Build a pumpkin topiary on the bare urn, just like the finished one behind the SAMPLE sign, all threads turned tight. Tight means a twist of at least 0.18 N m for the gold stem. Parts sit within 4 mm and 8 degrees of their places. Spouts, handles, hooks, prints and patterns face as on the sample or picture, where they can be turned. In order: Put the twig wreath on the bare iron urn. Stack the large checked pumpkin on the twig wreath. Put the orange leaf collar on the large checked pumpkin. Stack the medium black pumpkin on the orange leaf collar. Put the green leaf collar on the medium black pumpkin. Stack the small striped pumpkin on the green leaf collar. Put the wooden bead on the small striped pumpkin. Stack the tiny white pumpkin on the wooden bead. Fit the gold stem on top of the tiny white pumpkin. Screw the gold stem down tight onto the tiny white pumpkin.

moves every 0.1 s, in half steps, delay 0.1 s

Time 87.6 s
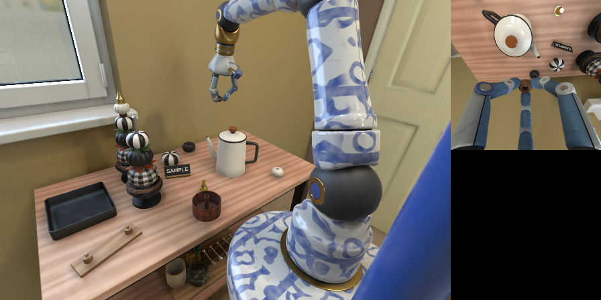C528 R494552446492598517400492499019t500481646i515509645m486508645e541485366

R420460437494522502500
R418464434494522502500
R419468433493524504500
R421472431491524502500
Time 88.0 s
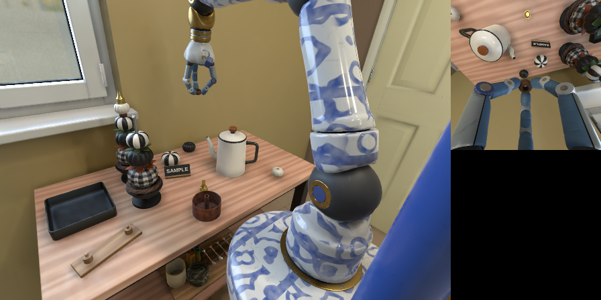C528 R476544433492598516402490516019t500481646i515509645m486508645e535484362

R419478430490524501500
R420482427490524501500
R424486426490524501500
R427492423489524499500m504498499
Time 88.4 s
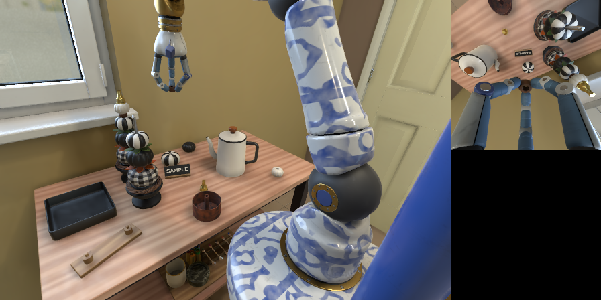C528 R459539417494599510407491534019t500481646i515509645m486508645e527485360

R427498420489522499500
R434508422489520499500
R446516430490518498500m504498498
R462518451494512500500
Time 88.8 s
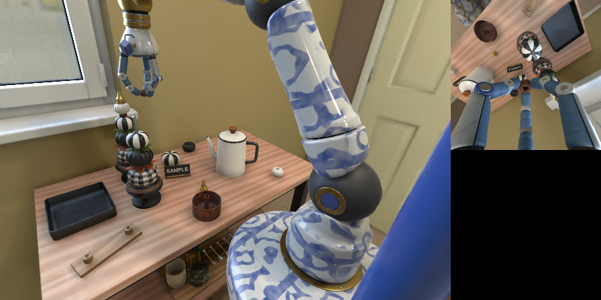C528 R444540401496600504413495550019t500481646i515509645m486508645e518488359

R479516470497506500500
R492508485
R497504497i496497498
hold
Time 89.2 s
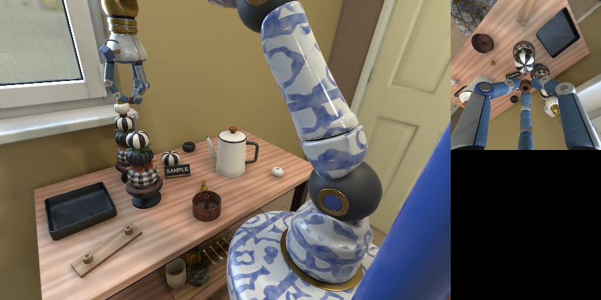C528 R440543395497600502416496554019t500481646i515509645m486508645e514490358

hold
Rt500504498
hold
hold
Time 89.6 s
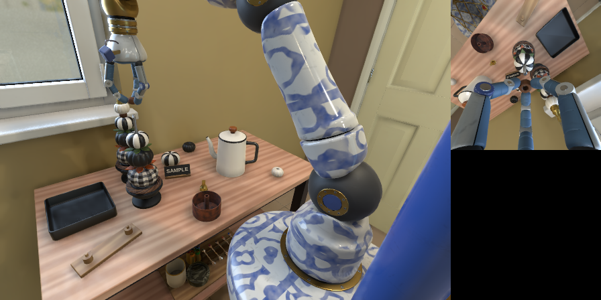C528 R440543395497600502416496553019t500481645i515509645m486508645e514490358

R502504496
R501510492
R499514490
R499518493
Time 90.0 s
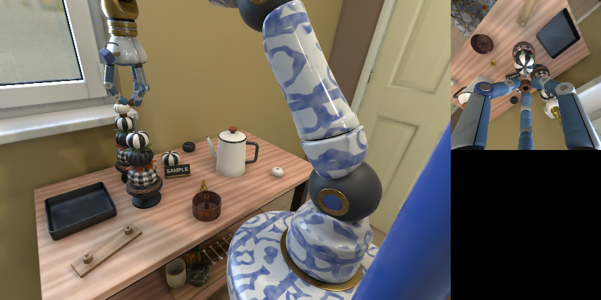C528 R440544394497600502416496553019t500481645i515509645m486508645e515489357

R499518496
R502518499e505500509
R501514502e505502509
R501512504e501502504
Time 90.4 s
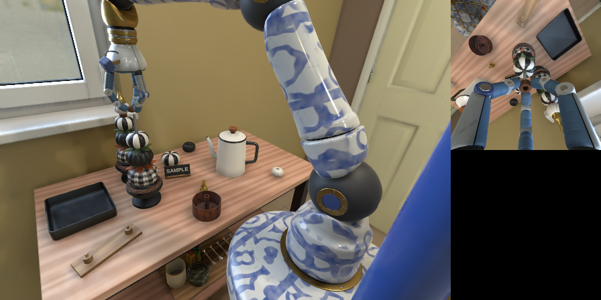C528 R440548393497600502416496553019t500481645i515509645m486508645e516489357

R500510503
R500510503
R500508503
R500510500
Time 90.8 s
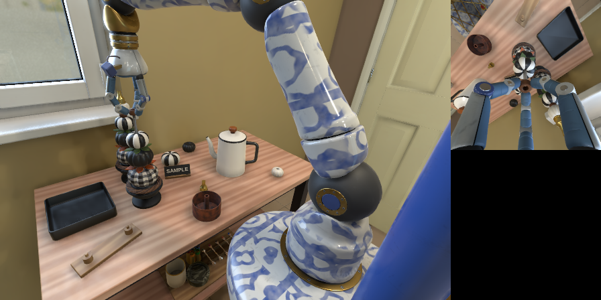C528 R440550394497600502415496553019t500481645i515509645m486508645e516489358

R500512497
R500516500
R500520500
R500526500
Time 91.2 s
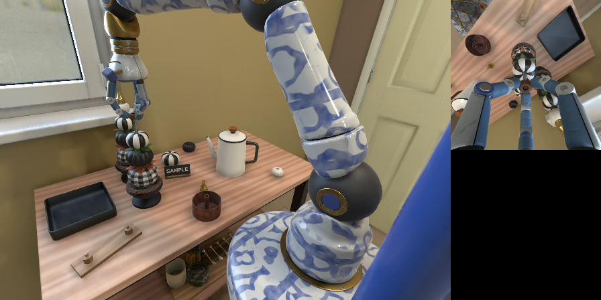C528 R440554394497600502415496553019t500481645i515509645m486508645e516489358

R500534500t500503499i495498498
R500540500
R500534500
R500522500
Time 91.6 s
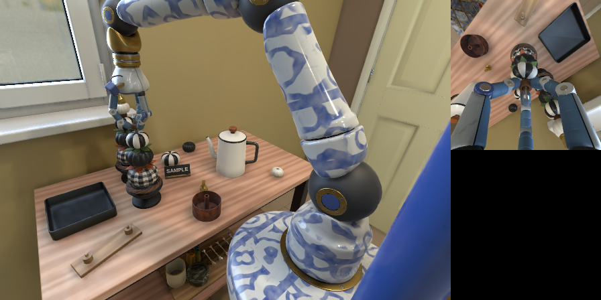C528 R440561394497600502415496553019t500481645i515509645m486508645e516490359

R500510500
R500504500
hold
hold
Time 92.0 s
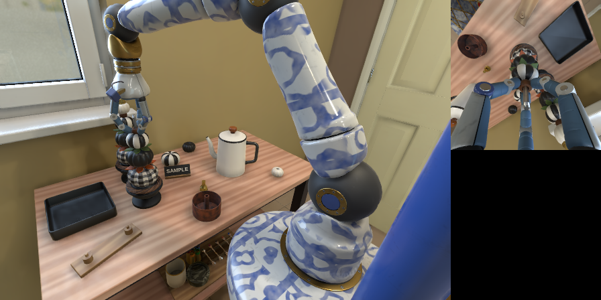C528 R440563394497600502415496553019t500481645i515509645m486508645e515490359

Rt500503499i497498499m503498499
Rt500501500i499499500m501499500
R500496500t500499500i501500500m499500500
R500486500t500499500i501501500m499501500
R501470502t500501500i499500500m501500500
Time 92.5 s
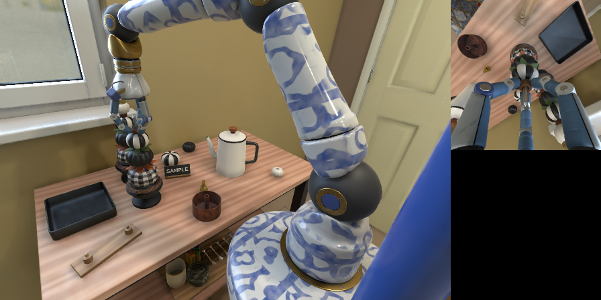C528 R440563394497600502415496553021t500480646i516509645m485508646e515490359

R505442503501502502500t500500499i500500499m500500499
R508418509501504502500t500497500i503501500m497502500
R518412527503506503500t500488500i510506500m489506500
R533420546503506503500t500484501i515509501m484509501
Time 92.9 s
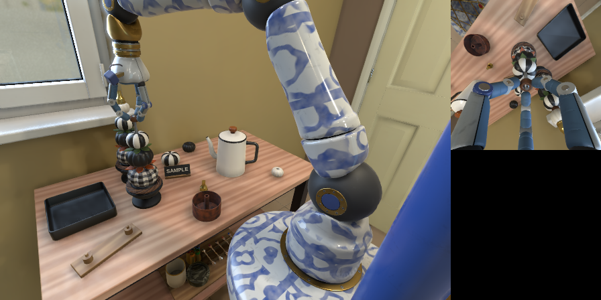C528 R441552395496600503416495554023t500479645i517510645m484509645e517489358

R554452562504506502500t500486501i513508501m486508501
R572486570505506503500
R582514566505508503500
R588528558505508503500m498501500
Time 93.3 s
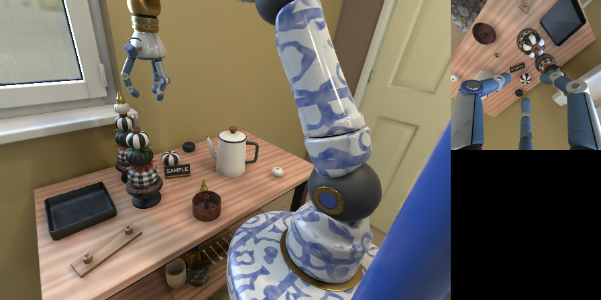C528 R451541407493600506419491558057t500463647i532519646m469518646e523486358

R593538551505508503500
R595540544504506505500i501500500m499501500
R595544539504506505500
R596548533505508503500
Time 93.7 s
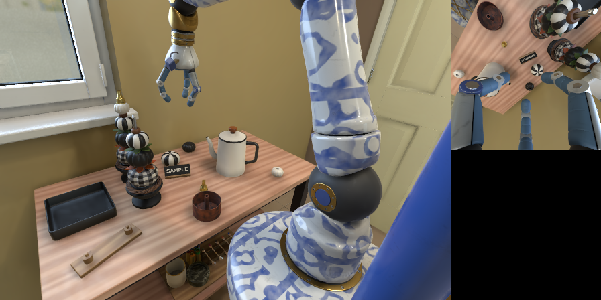C528 R471548418491599510423487562060t500462647i533519646m467519646e534481354

R595548529505508503500
R595548526503508503500
R596552522503508503500
R598554520505506503500
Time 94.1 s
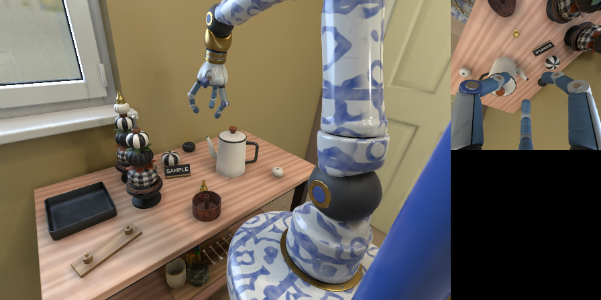C528 R491559424488598513427482565060t500462647i533519646m467519646e542478349

R598554518505506503500
R595556515504508505500
R591558513504508505500
R593558512503508503500
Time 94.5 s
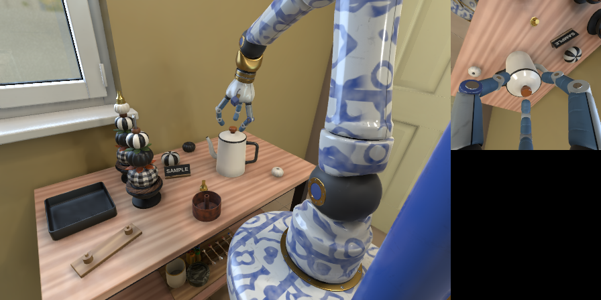C528 R512571428485597517431478568061t500462647i533519646m467519646e547477347

R593560509504506502500
R593564509505506503500
R590564506504508505500
R590566506504508505500
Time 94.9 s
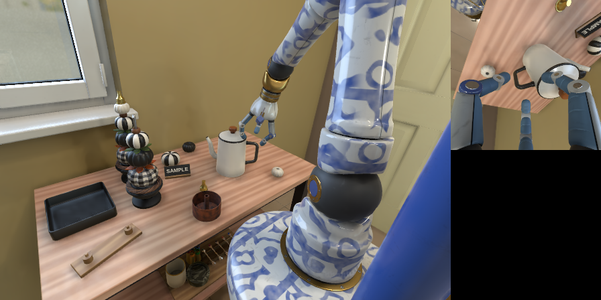C528 R531584429483596521435473571061t500462647i533519646m467519646e550478350

R589570504504508505500
R583574504503506503500
R573574505503506503500
R558570505503504503500e552526550
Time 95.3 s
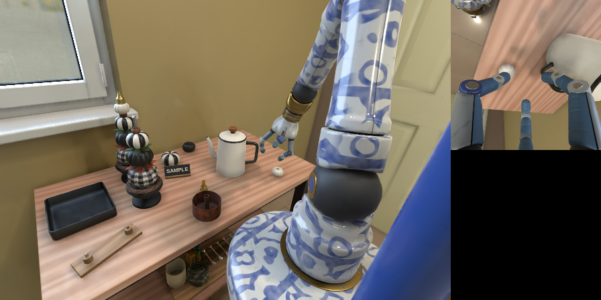C528 R550599430481595524440469574061t500462647i533519646m467519646e556481359

R540554503503504500500e546524537
R524536503503502500500e531516523
R510518502
hold
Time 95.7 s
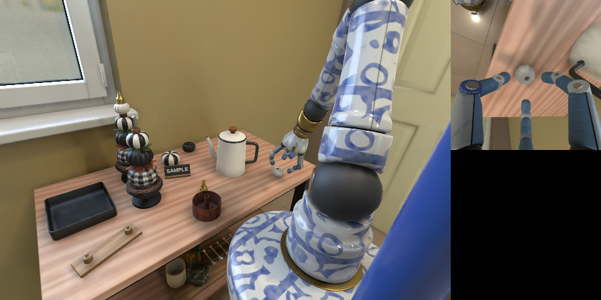C528 R559611431480595526442467575061t500462647i533519646m467519646e566486367

hold
hold
hold
R497508503
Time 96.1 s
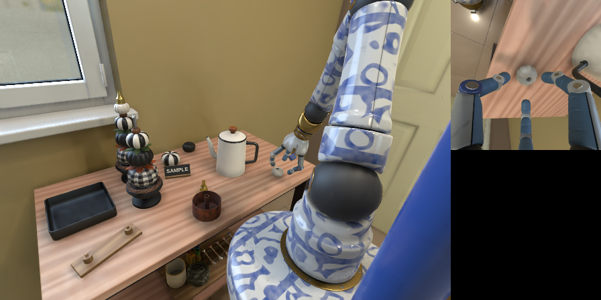C528 R559612431480594526442467574061t500462647i533519646m467519646e566486368

R494518505
R491530508
R489536509
R490532506
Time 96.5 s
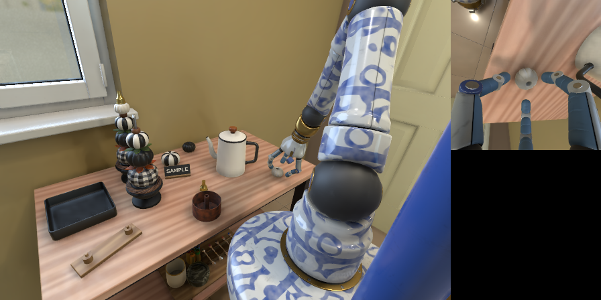C528 R558616432480594526442467575061t500462647i533519646m467519646e567488371

R494524505t500503500i498499500m502499500
R497512503t500502500
R500506500t500505499i494496499m507496499
R498506501t500508498i489494497m511493497
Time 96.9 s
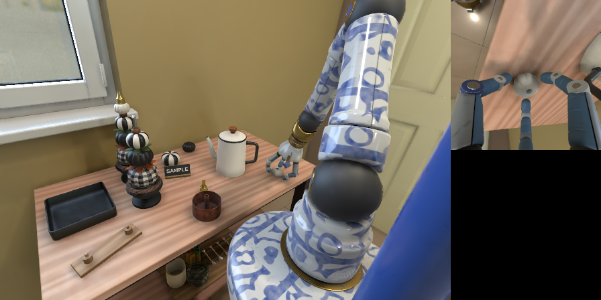C528 R557620433480595526442467575056t500465646i532518646m468518646e569491375

R498506501t500511498i486492496m514492496
Rt500510498i488493496m512493496
Rt500508498i489494497m511494497
hold
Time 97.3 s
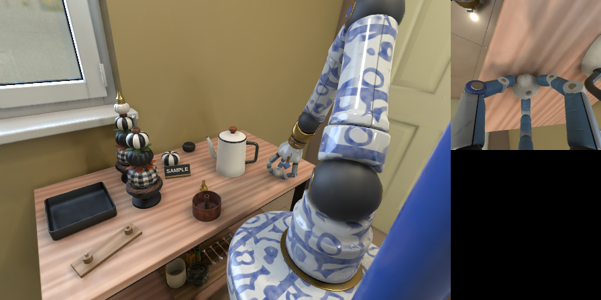C528 R557621433480594526442467574041t500471645i525514644m475514645e570492376

hold
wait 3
R500488500
R498472501
R495444504500496500500
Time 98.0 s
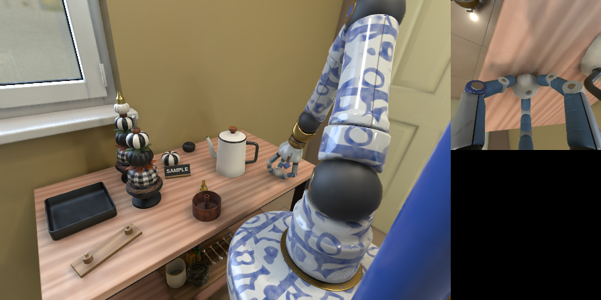C528 R557620433480594526442467574041t500471645i525514645m475514645e569491375

R492420509499492498500
R486404515499490498500
R480396520499490498500
R473398524500488500500
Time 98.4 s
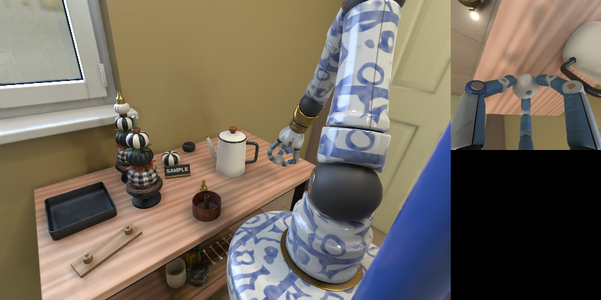C528 R555605435479595525438468572041t500471645i525514645m476514645e562484366

R461400529500486500500
R450408531497486500500
R440414529497486500500
R430422527500486500500
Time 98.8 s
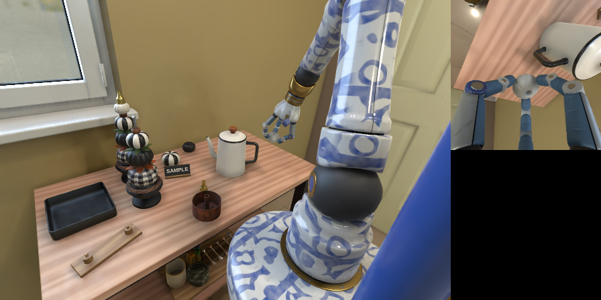C528 R547584441478595522432469566041t500471645i525514645m476514645e556481358

R422426523500486500500
R415434516500488500500
R412440509501488502500
R406446500500486503500
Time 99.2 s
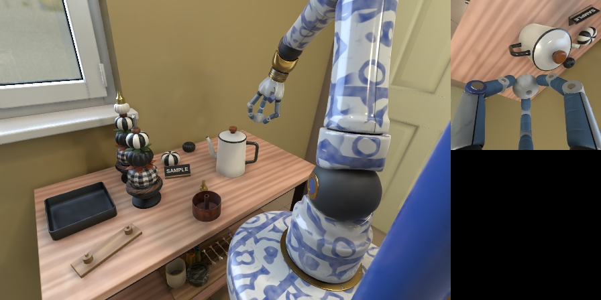C528 R531568446476595519426470560041t500471645i525514645m476514645e552480357

R404450494498486501500
R402456485500486500500
R401458475500486500500
R403460468501488502500
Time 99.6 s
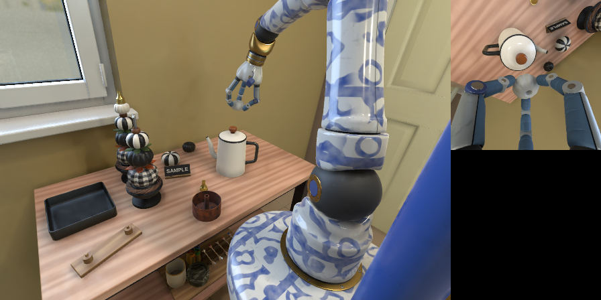C528 R511557445475595517420470552041t500471645i525514645m476514645e547480357

R405464464500488503500i489496496
R406468457498486501500
R408470453498486501500
R410472449500486503500
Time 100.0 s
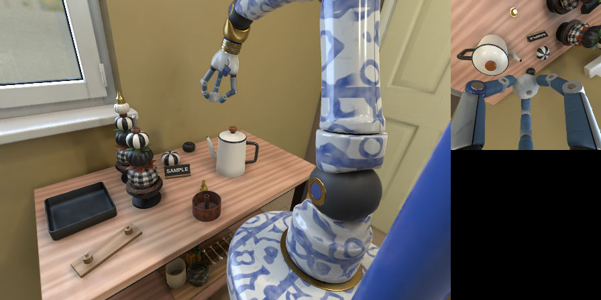C528 R490549437473595514416470544041t500471645i525514645m475514645e543480356

R412472442501486502500
R415474439501488502500
R415476434498488501500
R419480433498486501500
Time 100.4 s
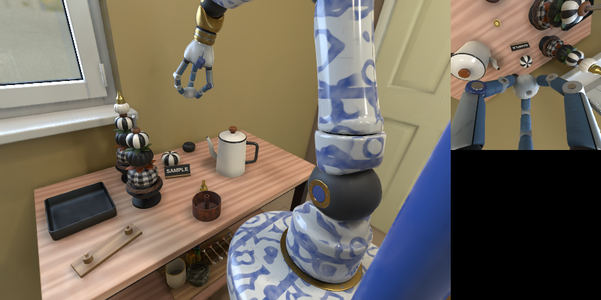C528 R471544426471595512412469536041t500471645i525515645m475514646e539480354

R421482428500486503500
R425482424500488503500
R427484423501488502500
R434492425501488502500
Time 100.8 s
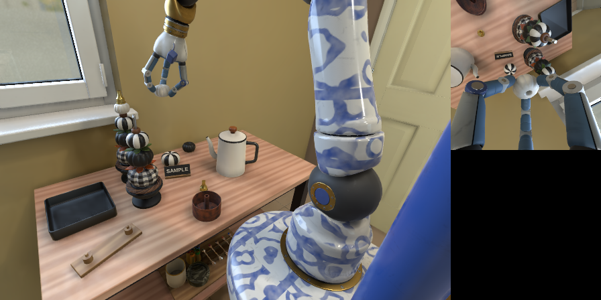C528 R454539410469595509409468527041t500471645i525515645m475514646e535480351

R441498430500490503500
R459504448498494501500
R475506469498496501500t500507498i489494496m511495495
R490504485
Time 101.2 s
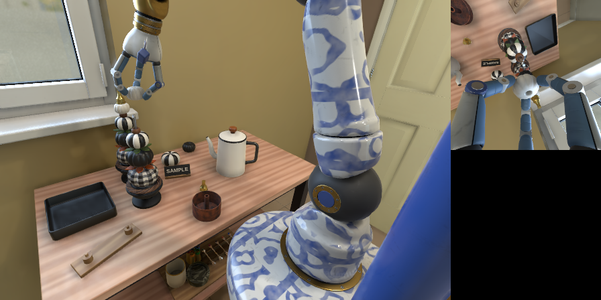C528 R441539396468595507408467521041t500471645i525515645m475514646e531480349

R499502496
hold
hold
hold
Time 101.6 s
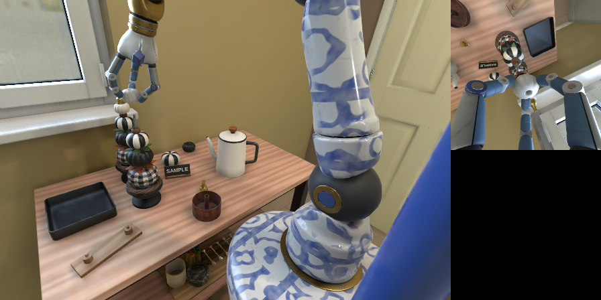C528 R440540394468594507408467520041t500471645i525514645m476514645e531480349

R502506499
R502514496
R503520495
R503522495
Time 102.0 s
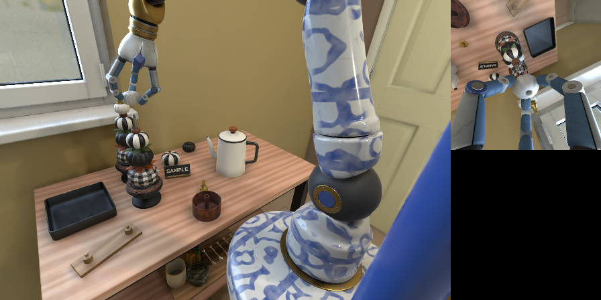C528 R440542394468594507408467520041t500471645i525514645m476514645e531480349

R502522499
R500520500
R500516500
R502512499
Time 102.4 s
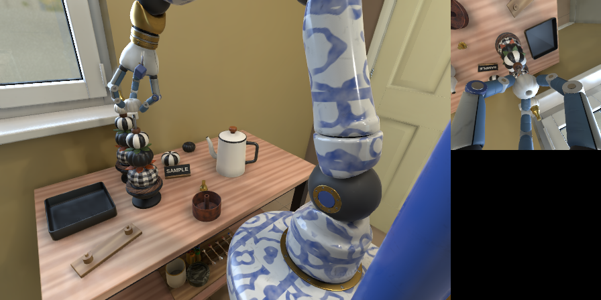C528 R441546394468594507408467520041t500471645i525514645m476514645e531480349

R500510500
R500510500
R500514500
R500516500
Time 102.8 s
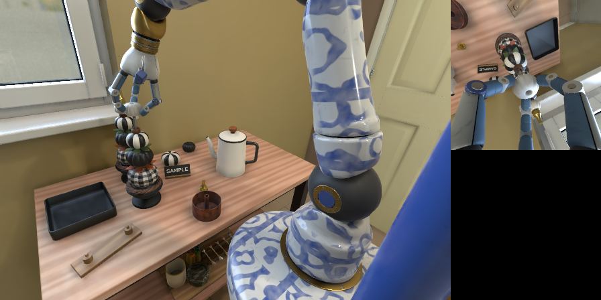C528 R441549393468594507408467520041t500471645i525514645m476514645e531480349

R500518500
R500518500
R501524502
R501528502
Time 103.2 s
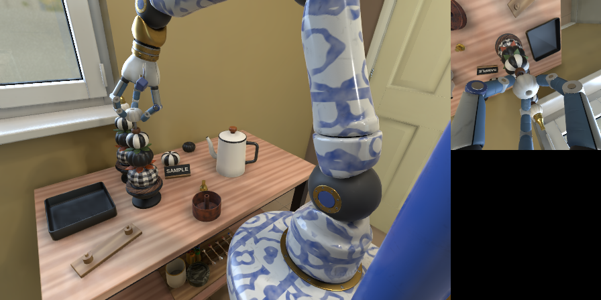C528 R441553393468594507408467520041t500471645i525514645m476514645e531480349

R500524500
R500516500
R502508499
hold
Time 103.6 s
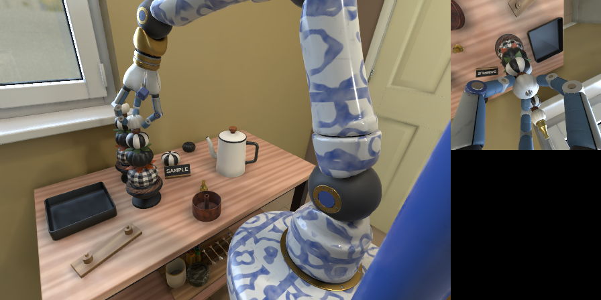C528 R441557394468594507408467520041t500471645i525514645m476514645e530481350

R500500500
hold
Rt500506498i491497497m508496497
R500498500t500502499i497499499m503499499
R500496500t500499500i501500500m499500500
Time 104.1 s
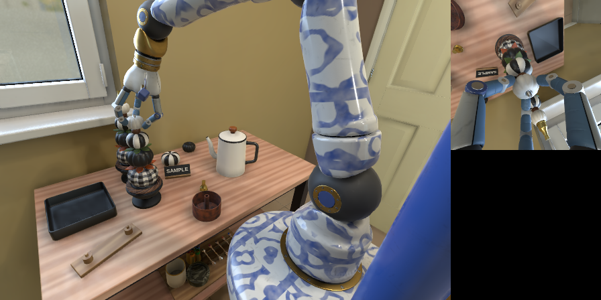C528 R441558394468594507408467520041t500471645i525514645m475514645e530481350

R500496500t500499500i501500500m499500500
R500496500t500498500i501501500m499501500
Rt500498500i502501500m498501500
R502496499t500494500i505503500m495503500
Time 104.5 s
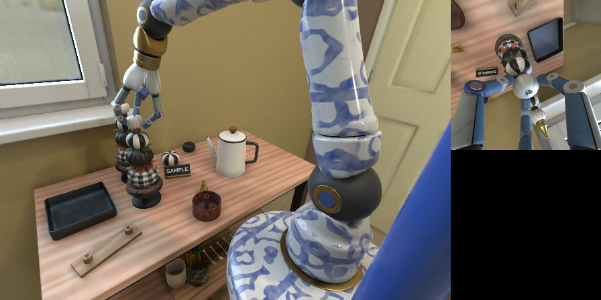C528 R441557394468594507408467520045t500469645i527515645m474515645e530481350

R504488499t500494501i505503501m494503501
R511474501t500501501i499500501m501500501
R525454510500498497500t500503501m502499501
R540444524500498494500t500504500
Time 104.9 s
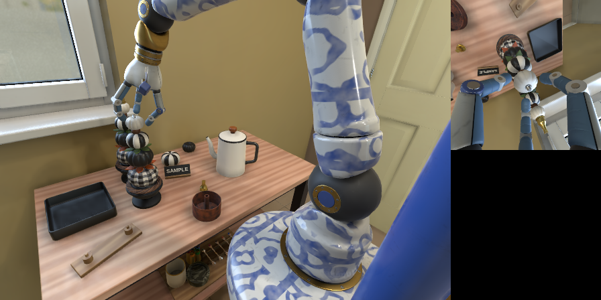C528 R442553394468594507408467520052t500466646i530517646m470517646e531480349

R555470545499496490500t500505500i496498500m504498500
R566508559499494487500i496498500m504498500
R566544557499494487500t500502500i498499500m502499500
R563568541499494487500t500505499i493496498m507496498
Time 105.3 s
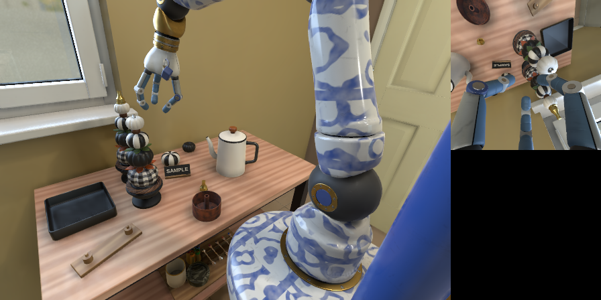C528 R455550403474597505405474517042t500471646i525515646m475515646e534479349

R559584525499494487500t500501500i499499500m501499500
R554592516499494487500t500505498i495497498m505497498
R550594509499494487500t500499500i502501501m498501501
R549596505499494487500t500498501
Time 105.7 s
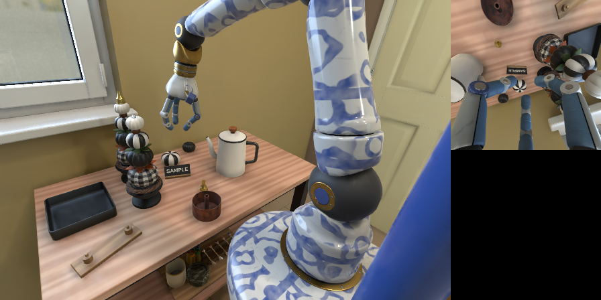C528 R467568408483598503402482512034t500475645i521512645m478513645e535480353

R547596502499494487500
R545598500499494487500
R544598499498494486500
R540598497498494489500
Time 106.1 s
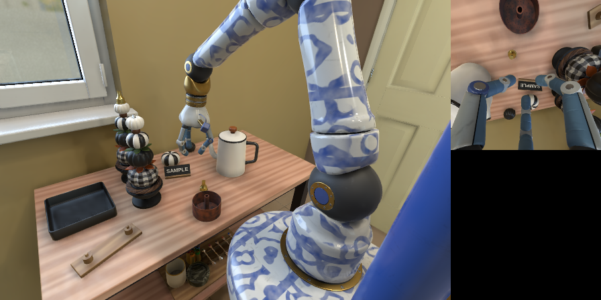C528 R477589408492600502401492508039t500472647i524514646m476514646e533483358

R533592498499496490500
R528584499499496490500
R518562500
R513540499500498497500
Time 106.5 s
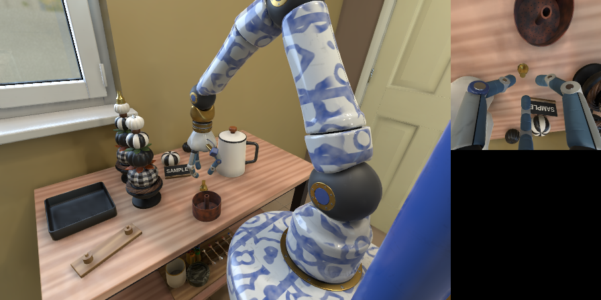C528 R484608408499600500400499504039t500472647i524514646m476514646e528488367

R507516499
R500504500
hold
hold
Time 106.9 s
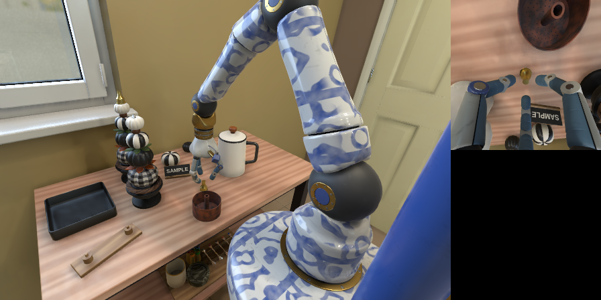C528 R485611408500600500400500504039t500472647i524514646m476514646e527490369

R500500500
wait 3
R502510499
R503524500e499512517
R501536502
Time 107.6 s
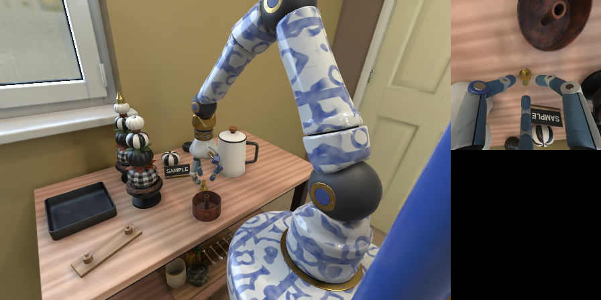C528 R486613408500600500400500504039t500472647i524514646m476514646e526490369

R502544499t500503500i498499500m502499500
R502540499t500504499i496498499m504498499
R502530499t500510496i488493495m512493495
R500514500t500502499i498499499m502499499
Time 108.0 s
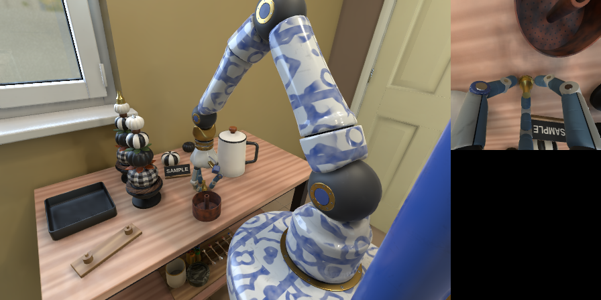C528 R486621408500600500400500504033t500475646i521512646m479513646e524494374

R500504500t500506498i493496497m507496497
Rt500496502i506503503m494503503
Rt500498502i503502503m497502503
Rt500503502i505503502m495503502
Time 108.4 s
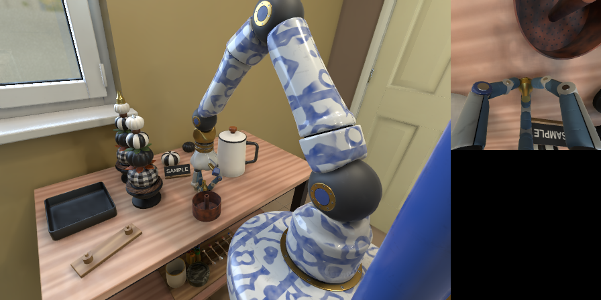C528 R486623408500600500400500504027t500478645i518510645m481511645e524495375

Ri500500501m499500501
Rt500507497i489493495m511493495
Rt500502500i498499500m502499500
Rt500503501i497499501m503499501
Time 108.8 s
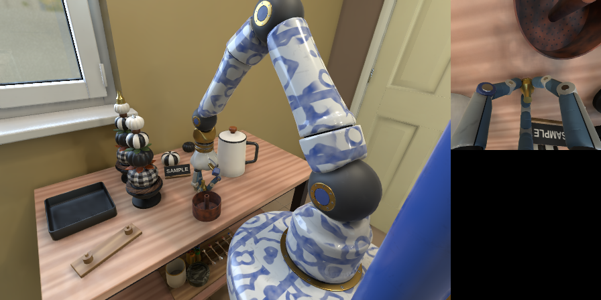C528 R486623408500600500400500504020t500483645i516509645m483509645e524495375

Rt500505498i493497498m506497498
Rt500513493i483490490m517490490
Rt500518488i476486482m524486483
Rt500517490i477486484m523487485
